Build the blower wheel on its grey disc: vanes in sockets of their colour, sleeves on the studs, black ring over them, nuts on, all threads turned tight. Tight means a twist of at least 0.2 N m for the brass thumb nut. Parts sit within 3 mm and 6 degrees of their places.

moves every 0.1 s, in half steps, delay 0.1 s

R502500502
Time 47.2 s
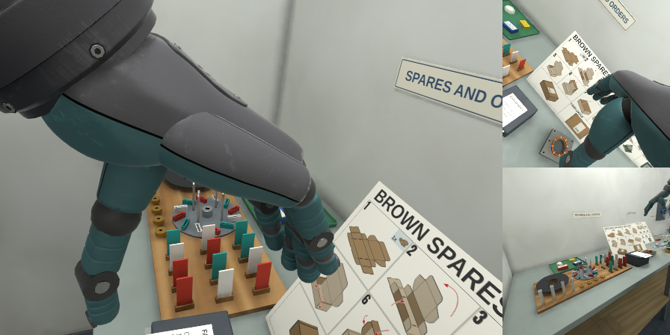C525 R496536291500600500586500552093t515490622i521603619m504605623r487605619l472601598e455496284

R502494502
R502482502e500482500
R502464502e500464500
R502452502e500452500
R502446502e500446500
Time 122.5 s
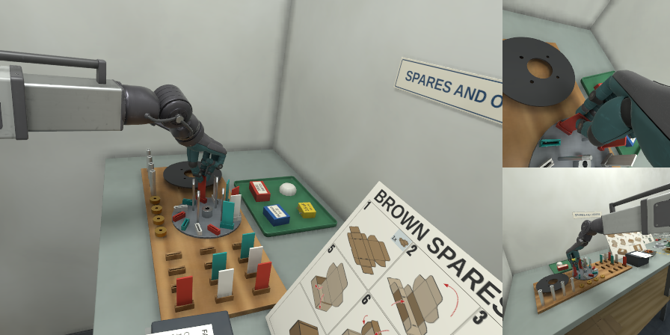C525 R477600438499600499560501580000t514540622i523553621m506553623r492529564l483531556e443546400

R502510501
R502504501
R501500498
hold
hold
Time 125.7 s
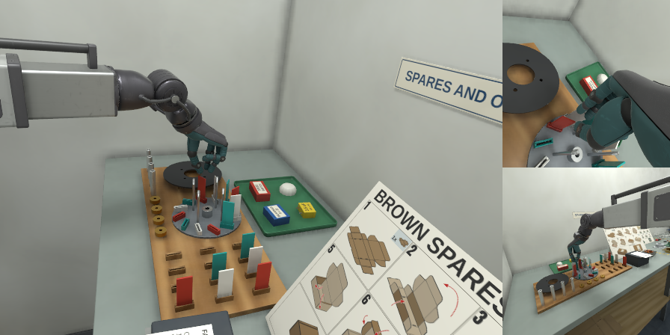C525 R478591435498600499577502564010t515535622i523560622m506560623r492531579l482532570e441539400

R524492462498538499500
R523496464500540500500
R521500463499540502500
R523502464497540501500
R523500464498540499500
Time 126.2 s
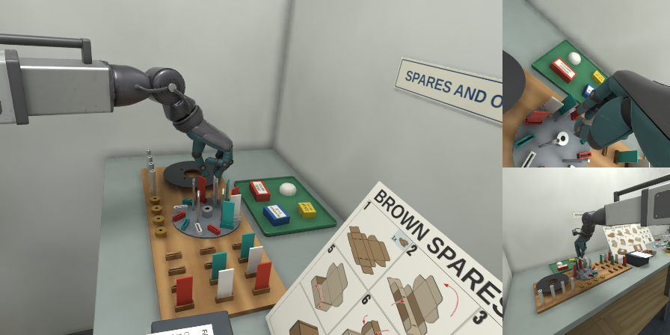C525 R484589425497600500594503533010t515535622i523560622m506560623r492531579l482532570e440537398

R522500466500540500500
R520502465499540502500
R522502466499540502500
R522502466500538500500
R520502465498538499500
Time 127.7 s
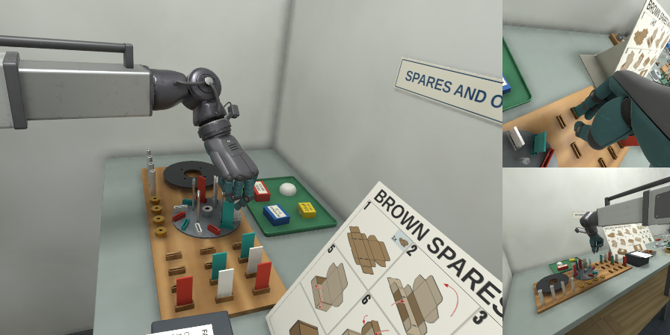C525 R500591398496600503573505432010t515535622i523560622m506560623r492531579l482532570e457538400

R524508460499540502500
R524512462499540502500
R521516463500538500500
R516520470500532500500
R512522481500524500500
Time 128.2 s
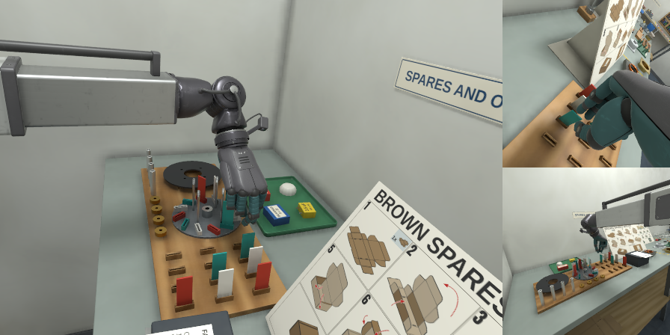C525 R505593389497600504548505412010t515535622i523560622m506560623r492531579l482532570e469540398

R507516492500514500500
hold
hold
hold
R500512500499498502500
R500526500
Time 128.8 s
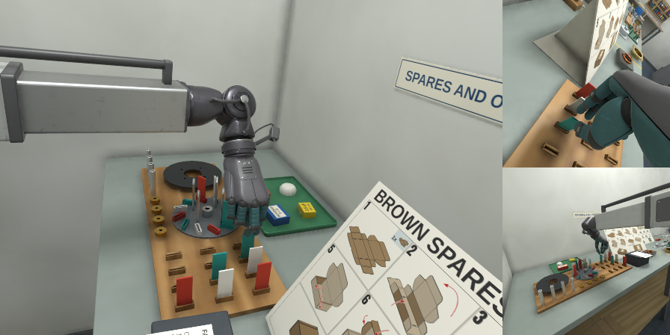C525 R507596386498600505534505406010t515535622i523560622m506560623r492531579l482532570e473542397

R502530501499498502500
R502522501
R501512498
R501504498
hold
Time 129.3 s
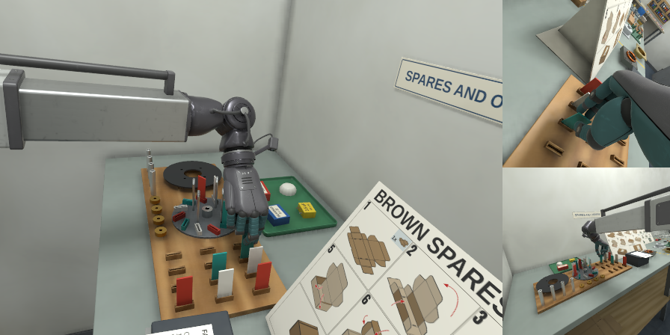C525 R507602386497600504535505407010t515535622i523560622m506560623r492531579l482532570e473547397

Rt500501500i500499499m500499500
Rt500504500i500496499m500496500
Ri500499500m500496500
Rt500504500i500501500m500495500
Rt500504500i500501500m500495500
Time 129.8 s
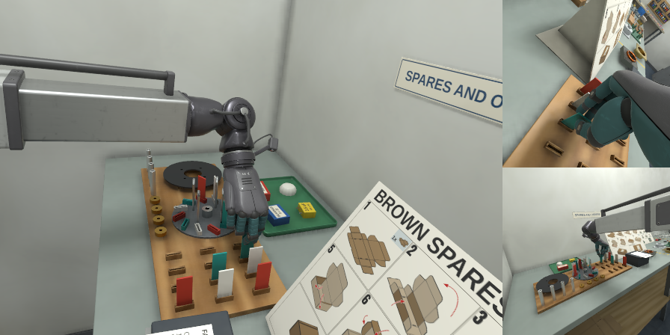C525 R507602386497600504535505407004t515538622i523558622m506556623r492531579l482532570e473547397

Ri500497499m500495500
Rt500499500i500498500m500501500
Ri500501501
Rm500501499
Ri500499500
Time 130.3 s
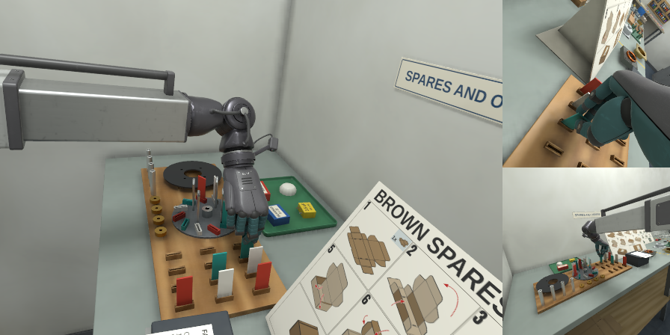C525 R507602386497600504535505407004t515538622i523558622m507556623r492531579l482532570e473547397

Ri500496499
hold
Ri500496499
Rt500503499i500499500m500499500
Rt501508497i499498499m499496498r500500497l501500499
Rt501513495i499496498m499494497r500499496l501499496
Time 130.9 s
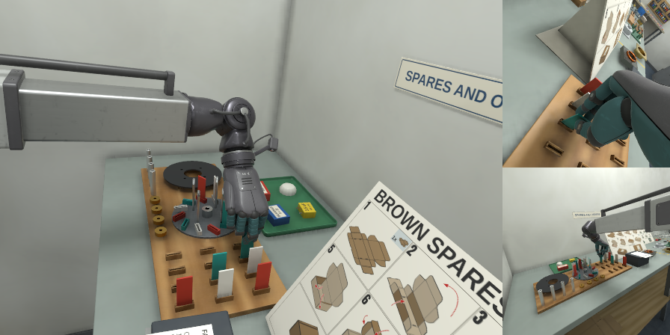C525 R507602386497600504535505407002t515538622i524554621m507555623r492531579l482532570e473547397

Rt501513495i499494498m499494497r500499496l502499496
Rr500499496l502499496
Rt501511496r500499496l502500496
Rr500499496l501499496
Rr500499496l501499496
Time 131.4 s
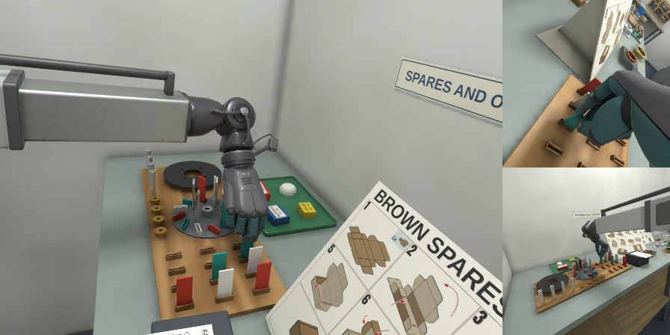C525 R507602386497600504535505407000t515541621i524554621m506554622r492530574l483531565e473547397

R500498500r500499496l500499496
R500482500500494500500r500499496
R500462500500486500500i498494498r500499496
R499450502500476500500r500499496l500501498
R496448505500466500500
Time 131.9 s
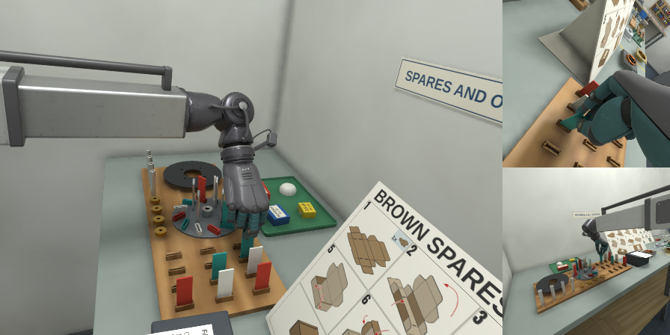C525 R506598386497600504540505408000t515540621i524554621m506554622r492528568l483530559e472544397

R492452510500462500500
R490454515498460499500r500501498
R487460521498460499500
R484464524501460498500
R481468527501460498500r499501498
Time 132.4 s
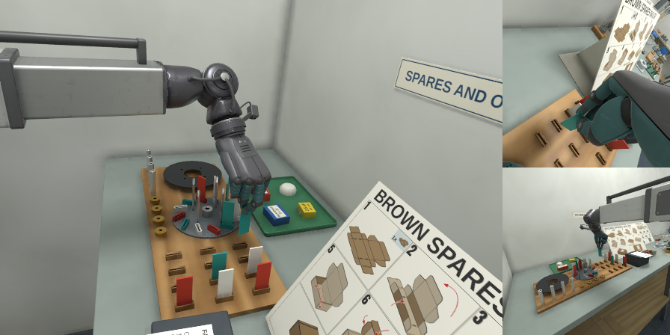C525 R504586389496600502568504427000t515541621i523554621m506554622r492528565l483531557e463534394

R478472528500460500500
R478476528500460500500
R477480530500460500500
R477482530501460498500
R477484532503460499500
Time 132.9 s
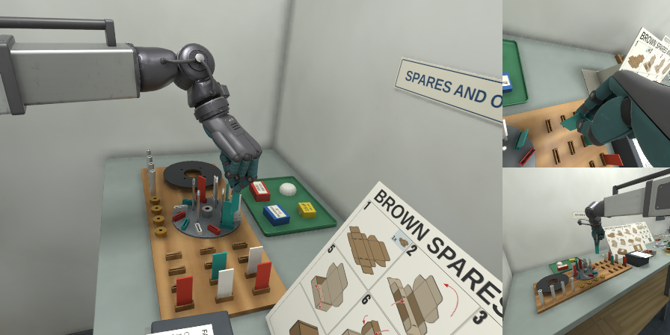C525 R498579397496600500590504456000t515541621i523554621m506554622r492529565l483531557e452528393

R477486532502460501500
R477490532500460500500
R477490532500460500500
R477492532503460499500
R477494532503460499500
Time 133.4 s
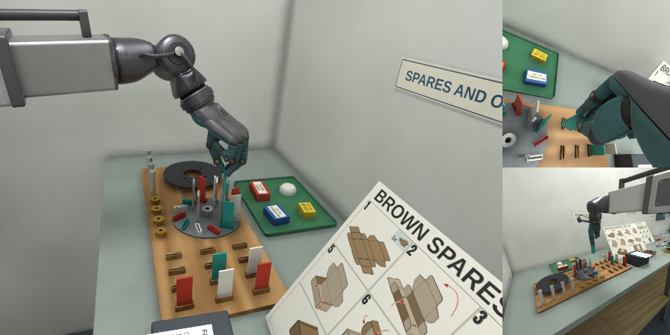C525 R492575405496600499600504491000t515541621i523554621m506554622r492529565l483531557e444525392

R477494532500460500500
R477494532500460500500
R477496532502460501500
R477496532502460501500
R477496532502460501500
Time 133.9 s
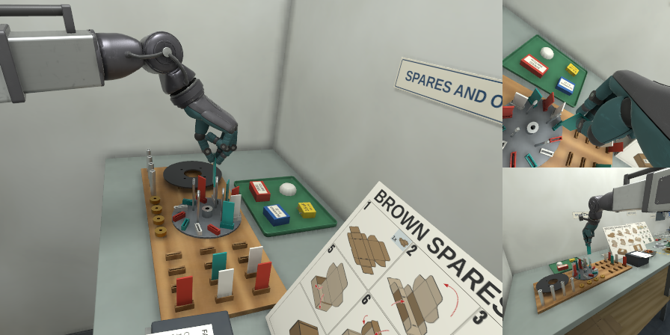C525 R485574414497600498596503527000t515541621i523554621m506554622r492529565l483531557e440524390

R477498532502460501500
R476500534502460501500
R476500534502460501500t500510496m500495498r500500498
R476500534502460501500
R476502534502460501500
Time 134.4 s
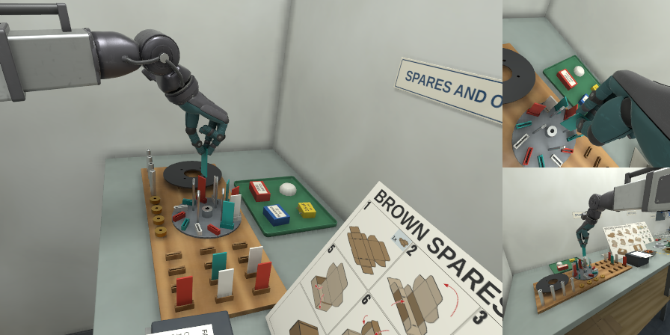C525 R479573422498600498580503560000t515541621i523554621m506554622r492529565l483531557e439523390

R476506534502460501500
R477516532502460501500
R481524527502460501500
R483532521502460501500
R486538518502460501500
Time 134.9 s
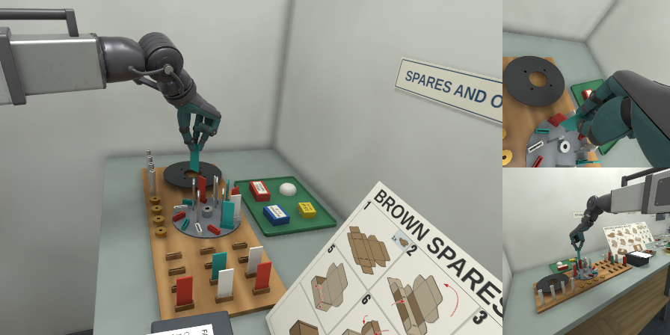C525 R472576431499600499553502585000t514541621i523554621m506554622r492529564l483531557e440526393

R490544513502460501500
R494548510500460500500
R498548506500460500500
R499550504502460501500
R499544502502468501500
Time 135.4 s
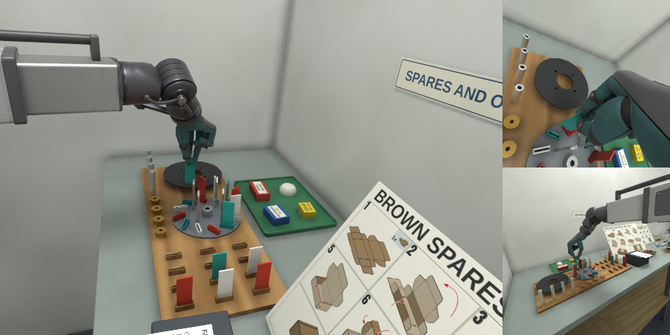C525 R469587434499600499520501598000t514541621i523554621m506554622r492529564l483531557e447536394

R500536500500478500500
R503520499
hold
hold
hold
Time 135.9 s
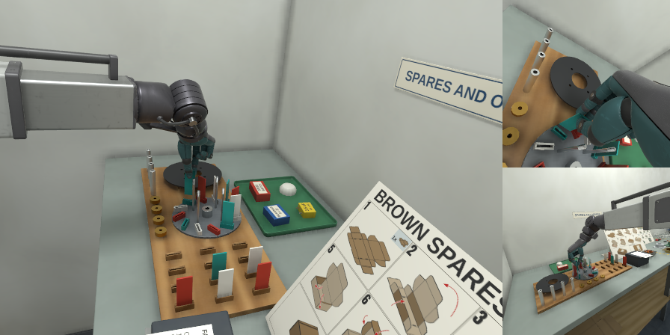C525 R469595435499600500503500600000t514541621i523554621m506554622r492529564l483531557e451542394

R501502498500504500500
R500504494498512499500
R502506490498518499500
R501506492498518499500
R502510494498512499500
R501512498
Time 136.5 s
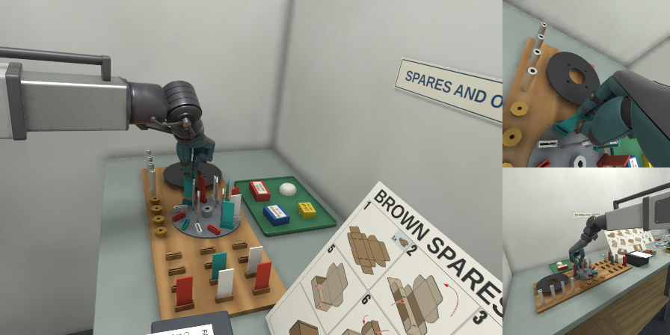C525 R469596433499600499513501599000t514541621i523554621m506554622r492529564l483531557e448543393

R501512498
R501512498
R503512499
R502512501
R502512501
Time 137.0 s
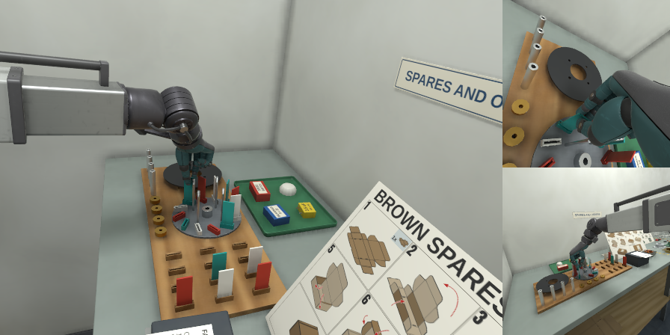C525 R469599433500600498515502599000t514541621i523554621m506554622r492529564l483531557e447545393

R500510500
R501506498
hold
hold
R502500501
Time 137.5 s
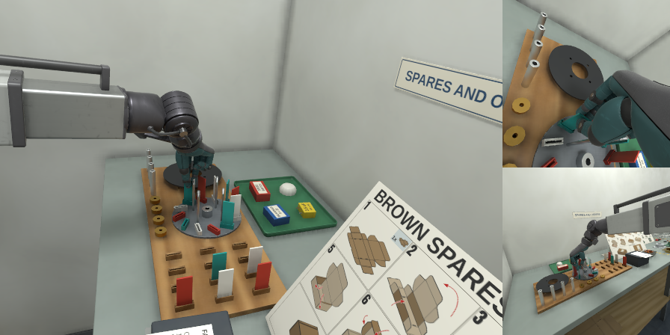C525 R469601433500600498515502599000t514541621i523554621m506554622r492529564l483531557e447547393

hold
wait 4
Rt501507497i499495498m500496498r500500499
Rt500502499i500498499m500499499
Rt500499500i500501500m500501500r499500500l499500500
Rr499500500l500500499
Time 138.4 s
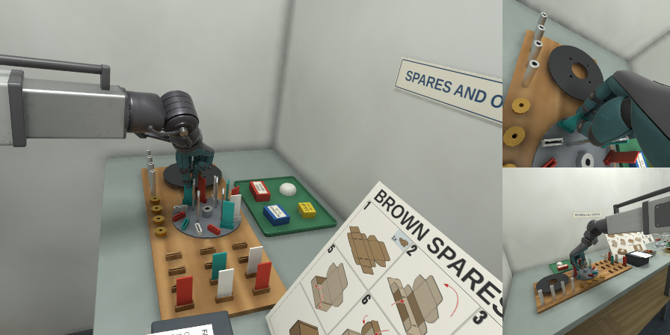C525 R469601433500600498515502599000t514540621i523554621m506554622r492529564l483531557e447546393

Ri500501501m500501500r500500499l501500500
Rt500499500i500501501m500501500r501500500l501500500
Rt500497500i500502501m500503500
hold
Ri500502500r499500503l500500502
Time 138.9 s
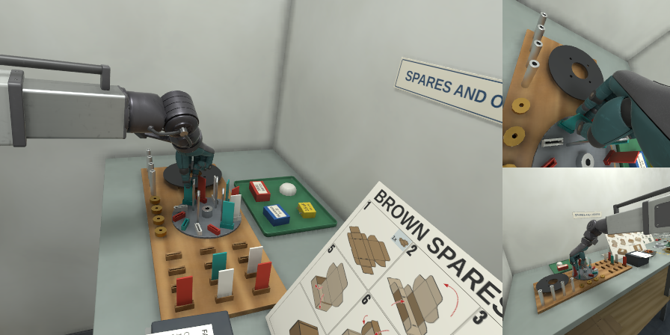C525 R469601433500600498515502599005t514537621i523557622m506558622r493529565l483531556e447546393

Ri500502500m500502500r499499505l500500508
Rt501499500i500502500r499502509l500500506
Rr500502507l500501509
Rr500501504
Rr500501503l500501507
